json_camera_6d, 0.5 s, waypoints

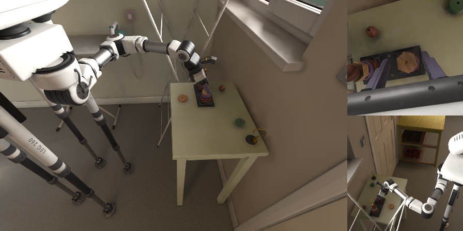R 171 -144 794, 54 56 63, 4 73 -69, 64. Base. Camera 580, -2 -69 -73
{"arm": {"position": [0.171, -0.144, 0.794], "rotation": [0.841, -0.399, -0.366, 0.045, 0.725, -0.687], "gripper": 0.064}, "base": [0.000, 0.000, 0.000]}

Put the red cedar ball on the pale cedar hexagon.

{"arm": {"position": [0.210, -0.214, 0.763], "rotation": [0.807, -0.559, -0.190, 0.320, 0.685, -0.655], "gripper": 0.064}, "base": [0.000, 0.000, 0.000]}
